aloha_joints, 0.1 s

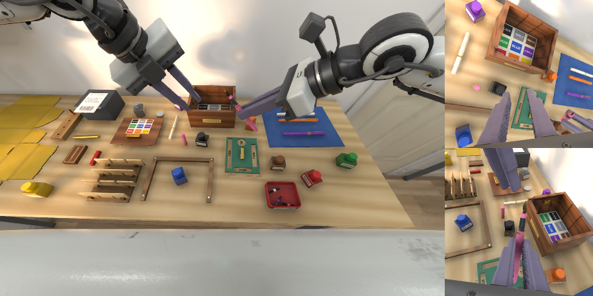R joints 87 57 -77 125 -89 54 4, 441 -58 181, 30 64 -71, 90 -43 0, 12. L joints 112 46 -97 114 -80 65 93, 468 86 195, 28 -38 -88, 35 -82 46, 29. Torso joints 297. Base. Head 0 56. Camera 141 0 453, 56 0 -83, 0 -100 0
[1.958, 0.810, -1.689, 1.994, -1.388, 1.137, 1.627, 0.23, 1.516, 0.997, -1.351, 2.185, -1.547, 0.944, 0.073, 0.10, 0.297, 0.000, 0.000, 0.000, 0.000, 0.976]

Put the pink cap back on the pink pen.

[1.970, 0.686, -1.766, 1.869, -1.341, 1.315, 1.851, 0.23, 1.516, 0.997, -1.351, 2.184, -1.546, 0.943, 0.072, 0.00, 0.297, 0.000, 0.000, 0.000, -0.002, 0.976]
